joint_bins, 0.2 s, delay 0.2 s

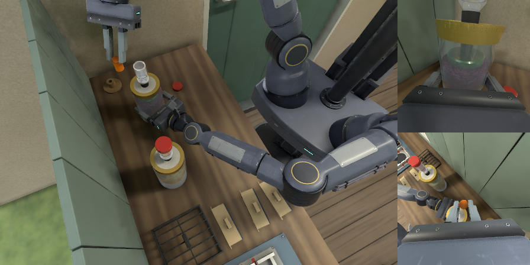R joints 31 13 1 70 13 72 -69, 501 -443 305, 46 30 -84, 54 -84 0, 21. L joints -19 100 55 58 39 8 56, 457 -432 71, 8 -98 -19, -100 -8 0, 91. Torso joints 504. Base. Camera 662 9 764, -32 -31 -90, -72 70 1

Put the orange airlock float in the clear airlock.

121 111 132 151 101 109 183 38 128 128 128 128 128 128 128 188 128 128 128 128
